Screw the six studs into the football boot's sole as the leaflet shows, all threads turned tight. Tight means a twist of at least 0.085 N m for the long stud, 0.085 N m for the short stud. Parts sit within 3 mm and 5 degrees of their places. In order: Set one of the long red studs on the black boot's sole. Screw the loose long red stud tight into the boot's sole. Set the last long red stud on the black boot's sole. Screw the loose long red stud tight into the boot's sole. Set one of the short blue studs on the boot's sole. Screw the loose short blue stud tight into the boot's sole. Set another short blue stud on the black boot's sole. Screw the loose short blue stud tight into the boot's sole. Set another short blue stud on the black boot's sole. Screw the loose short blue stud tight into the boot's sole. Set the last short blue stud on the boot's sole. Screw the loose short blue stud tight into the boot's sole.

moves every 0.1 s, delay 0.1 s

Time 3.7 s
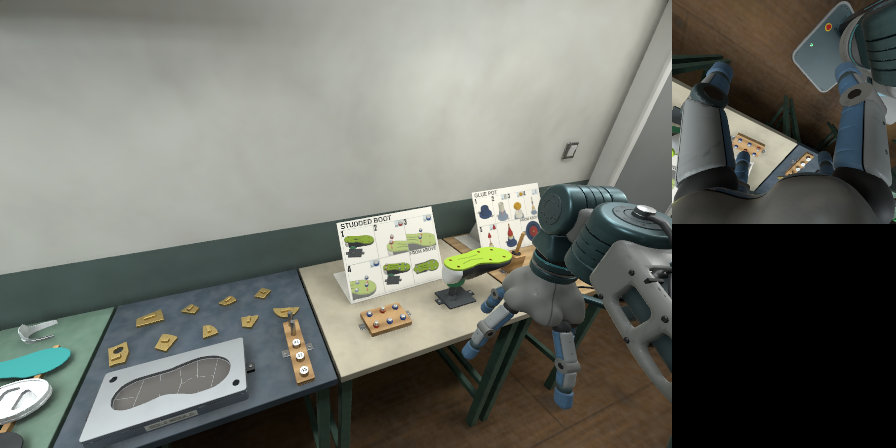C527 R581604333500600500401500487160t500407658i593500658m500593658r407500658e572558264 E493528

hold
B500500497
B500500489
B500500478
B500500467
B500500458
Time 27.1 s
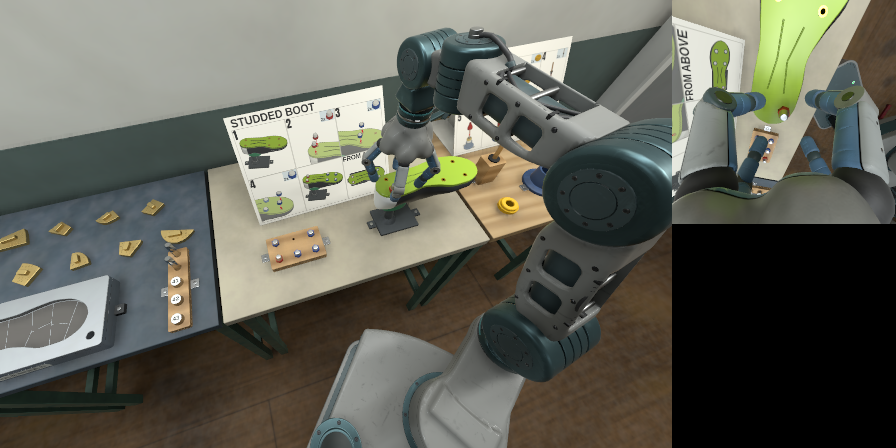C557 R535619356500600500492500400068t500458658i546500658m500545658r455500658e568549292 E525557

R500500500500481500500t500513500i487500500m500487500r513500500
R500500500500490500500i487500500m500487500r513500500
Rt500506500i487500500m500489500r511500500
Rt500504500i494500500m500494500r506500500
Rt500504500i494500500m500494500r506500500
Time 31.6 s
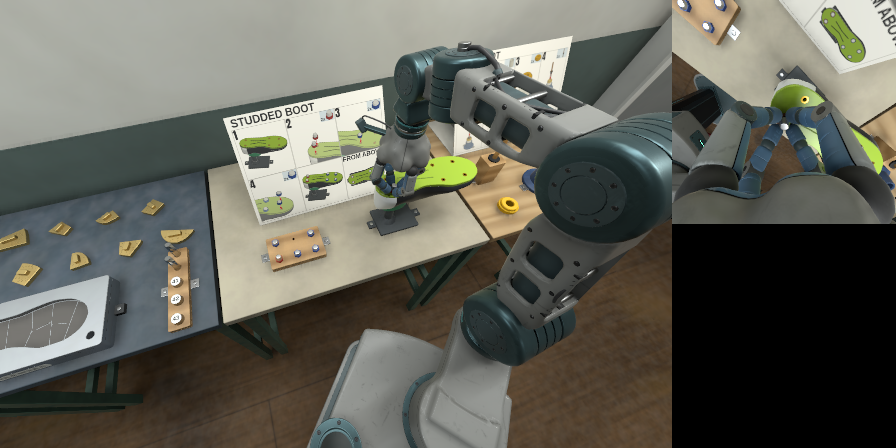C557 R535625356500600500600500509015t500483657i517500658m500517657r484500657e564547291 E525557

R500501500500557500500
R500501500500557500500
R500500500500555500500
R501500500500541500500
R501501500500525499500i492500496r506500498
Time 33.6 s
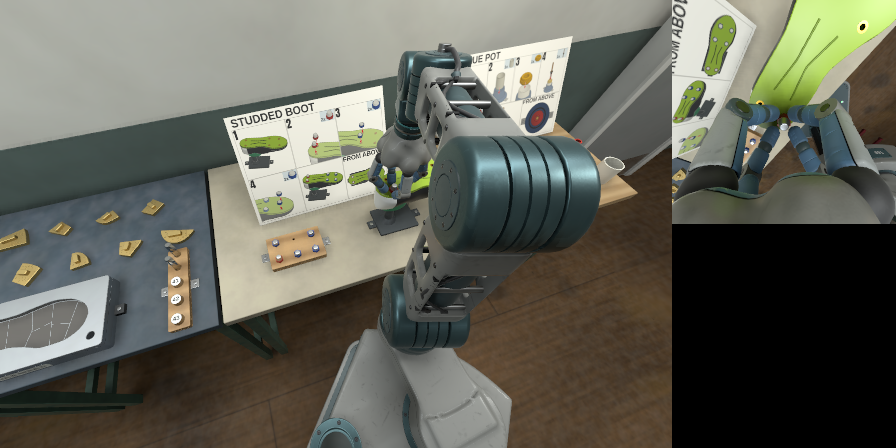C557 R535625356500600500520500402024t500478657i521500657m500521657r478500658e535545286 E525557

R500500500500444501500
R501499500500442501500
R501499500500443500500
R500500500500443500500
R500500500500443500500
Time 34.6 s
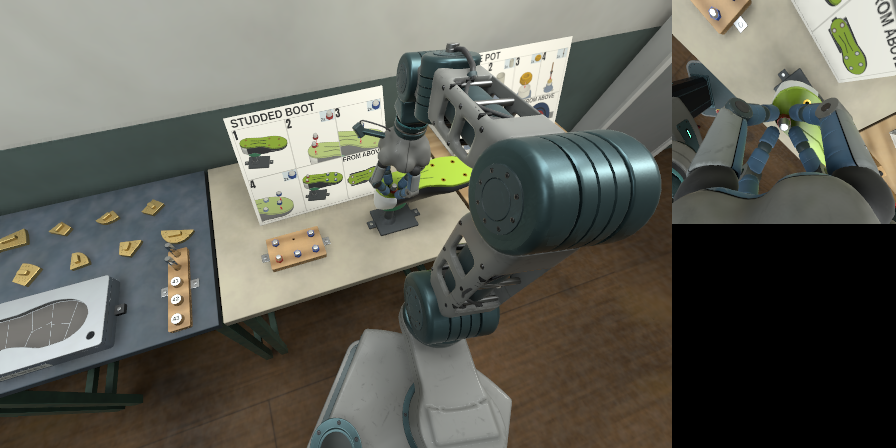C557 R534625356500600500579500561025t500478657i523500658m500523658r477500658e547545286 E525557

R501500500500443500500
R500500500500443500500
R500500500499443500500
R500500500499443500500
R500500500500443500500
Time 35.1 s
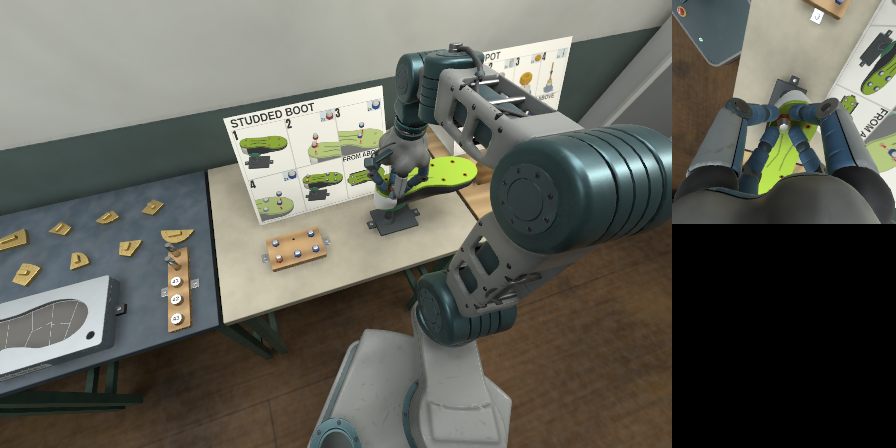C557 R534625356500600500488500599025t500478657i523500658m500523658r477500658e552545288 E525557

R500500500500442500500
R500500500500442500500
R500500500500443500500
R500500500500443500500
R500499500500443500500
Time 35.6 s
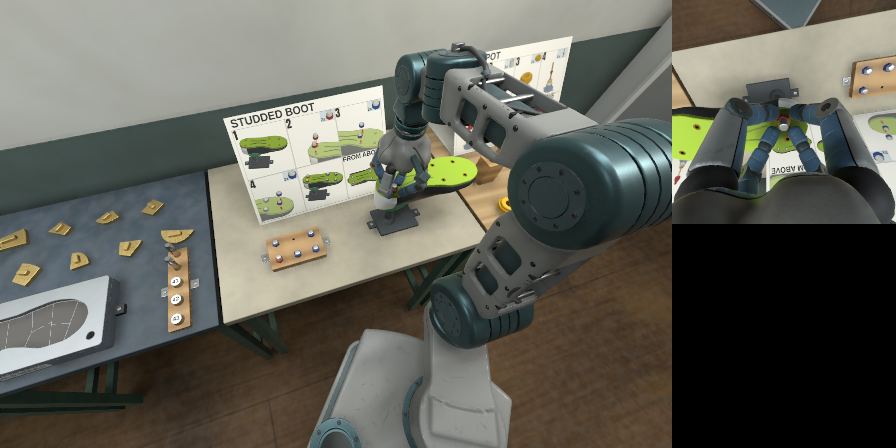C557 R535625356500600500409500541025t500478657i523500658m500523658r477500658e557545289 E525557

R500500500500443500500
R501500500500443500500
R500500500500443500500
R500500500500442500500
R500500499500442500500
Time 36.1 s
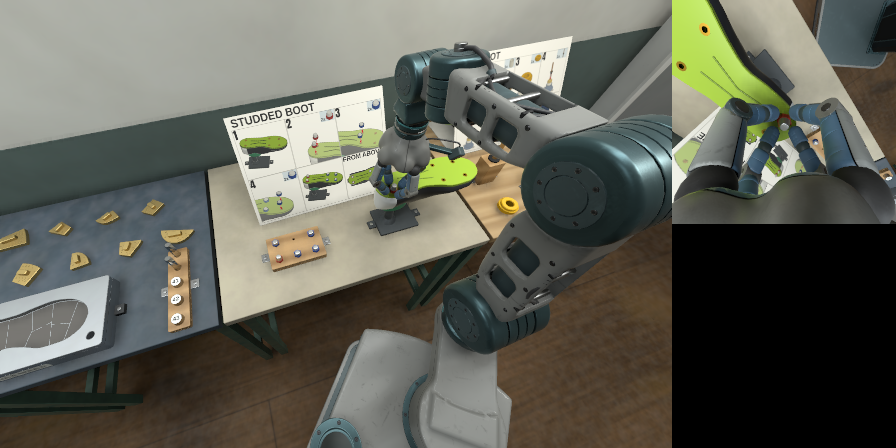C557 R534625356500600500418500442025t500478657i523500658m500523658r477500658e561546290 E525557

R501499500500443500500
R500500500500443500500
R500500500500447500500t500504501i494500500m500494500r505500500
R500500500500463500500
R501500500500480500500t500505500i494500500m500494500r505500500
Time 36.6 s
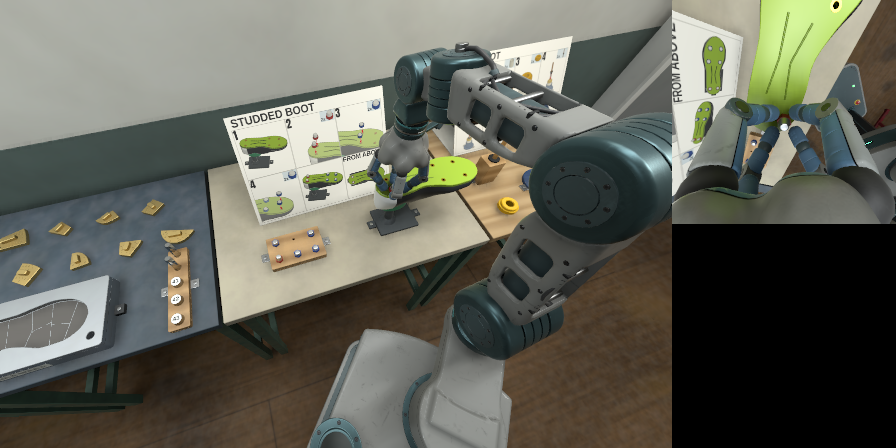C557 R535625356500600500503500400022t500480658i521500658m500520658r479500658e563546291 E525557

R500500500500492500500t500506500i494500500m500494500r506500500
Rt500502499i498500499m500497499r502500499
Rt500504498i494500497m500493496r506500497
Rt500506496i491500495m500490494r508500495
hold
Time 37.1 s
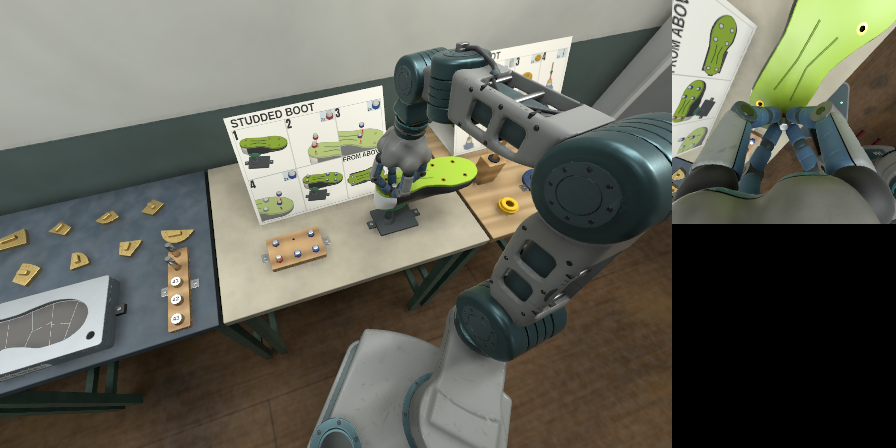C557 R535625356500600500514500401015t500483658i517500658m500517658r483500658e563546291 E525557

R500500500500514500500i492500496
R500500500500536500500t500505498m500492496
R500500500500552500500
R500500500500557500500
R500500500500558500500
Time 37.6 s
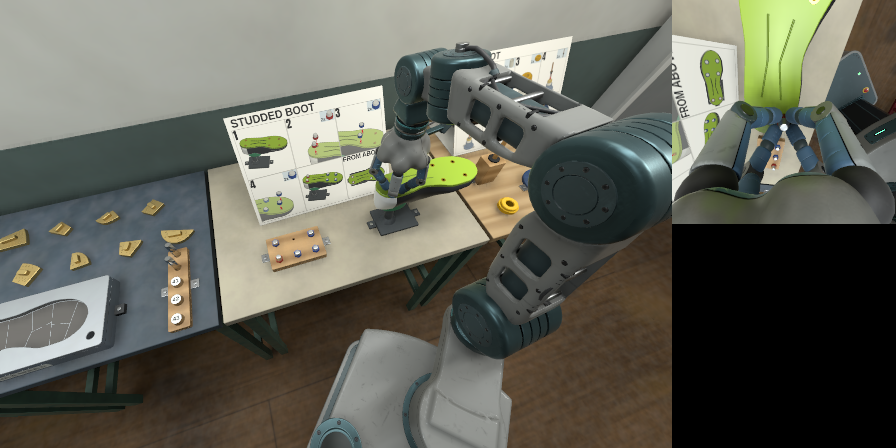C557 R535625356500600500452500412015t500483657i517500658m500517658r483500657e562546291 E525557

R500500500500558500500
R500500500500557500500
R500500500500557500500
R500500500500557500500
R500500500500558500500
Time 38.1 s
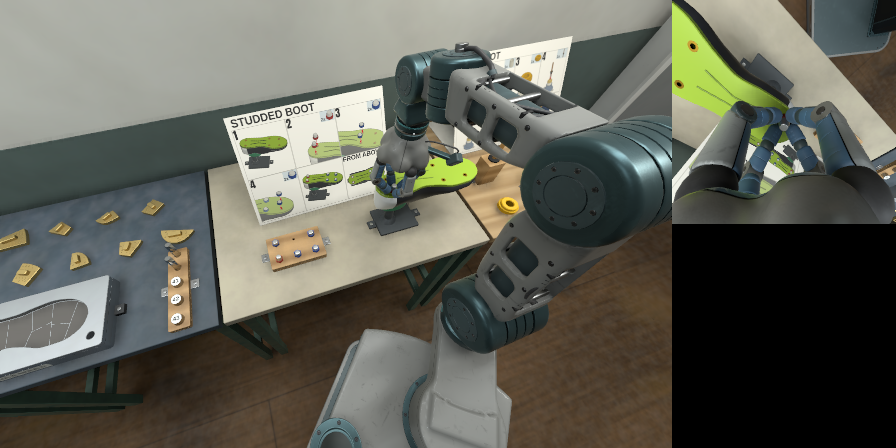C557 R535625356500600500400500496015t500483657i517500658m500517658r483500657e559545289 E525557

R500500500500558500500
R500500500500557500500
R500500500500557500500
R500500500500558500500
R500500500500558500500
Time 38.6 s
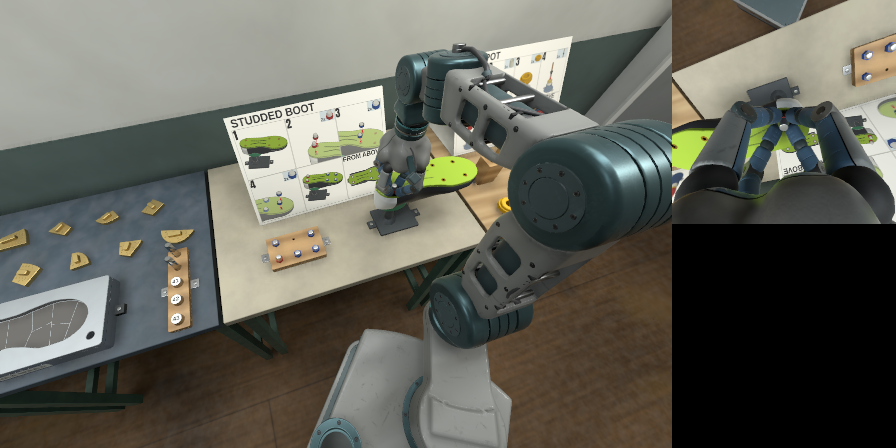C557 R534625356500600500446500584015t500483657i517500658m500517658r483500657e555545288 E525557

R500500500499557500500
R500500500500557500500
R500500500500557500500
R500500500500557500500
R500500500500557500500
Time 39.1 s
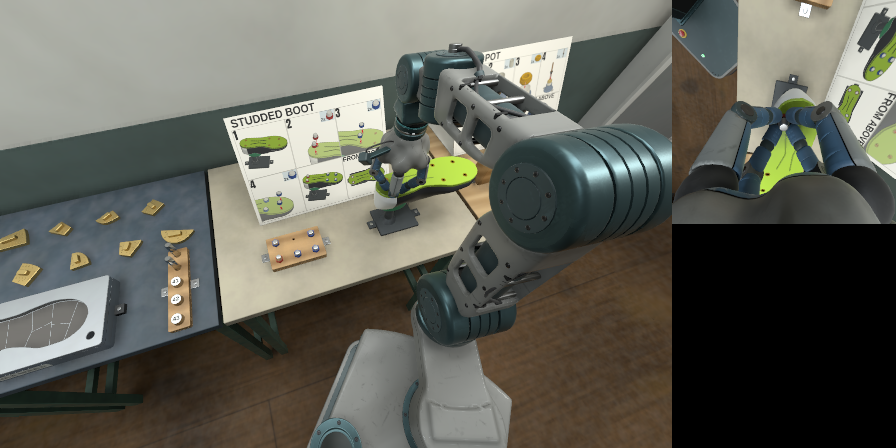C557 R534625356500600500554500584014t500483657i517500657m500517658r483500657e549545287 E525557

R500500500500558500500
R500500499500558500500
R500500499500557500500
R500500499500557500500
R500500500500557500500
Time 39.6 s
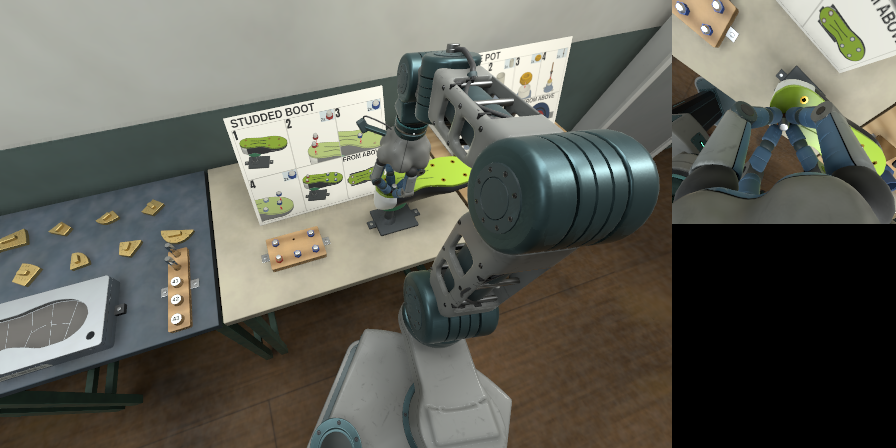C557 R535625356500600500600500507014t500483657i517500658m500517658r483500657e544545286 E525557

R500500500500557499500
R500500499500557499500
R500500499500558500500
R500500500500558500500i492501496m500491496r507501497
R500499500500557500500i492501496r506501497
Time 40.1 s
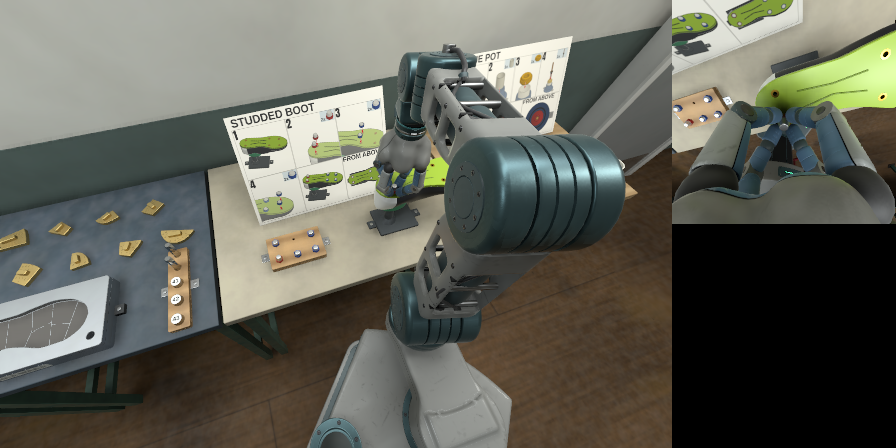C557 R535625356500600500548500412014t500483657i517500657m500517658r483500657e537545286 E525557

R500499500500546500500t500502499i496500498m500496498r503500499
R500500500500528500500t500499500i501500500m500501500r499500500
R500500500500513499500t500497500i503500500m500503500r498500500
Rt500496500i504500500m500504500r496500500
R500500500500501500500t500496500i504500500m500504500r496500500
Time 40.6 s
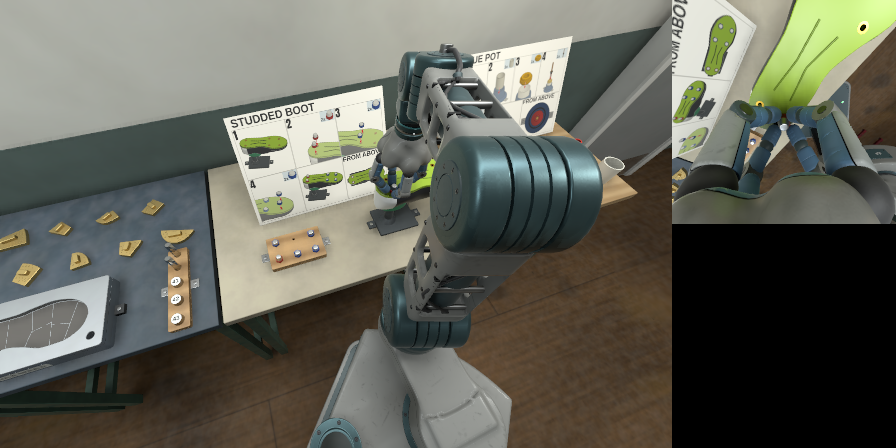C557 R535625356500600500513500401020t500481658i519500658m500519658r481500657e535545286 E525557

Rt500497500r497500500
Ri502500500
R500500499500494500500
R500500500500474500500
R500499500500455500500
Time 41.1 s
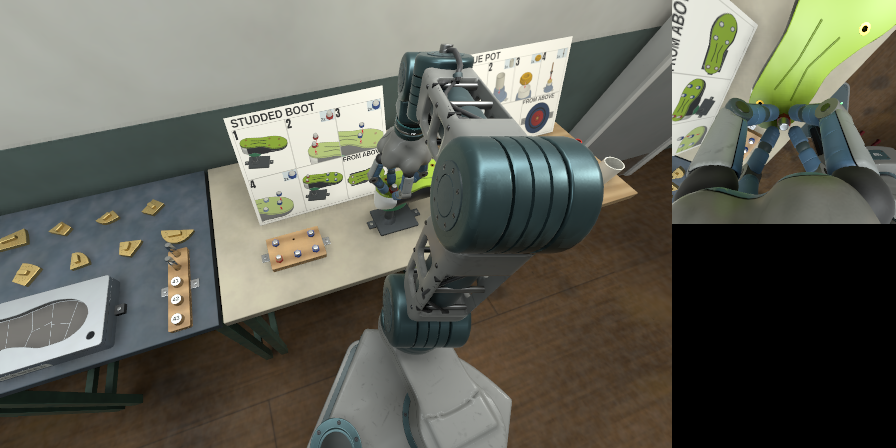C557 R535625356500600500527500404025t500478658i522500658m500522658r478500657e536545286 E525557

R500499500500445500500
R500500500500443500500
R500500500500442500500
R501500500500442500500
R501500500500443501500
